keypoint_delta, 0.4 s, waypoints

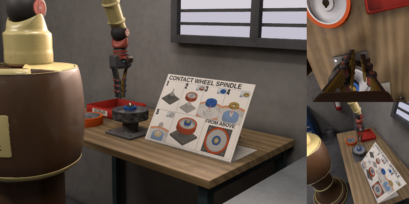R -150 351 1866, 0 100 0, 79 0 62, 13. Base. Camera 512, 0 21 98, 100 0 0

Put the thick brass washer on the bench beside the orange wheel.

R524485447457499515544499484 B500500500
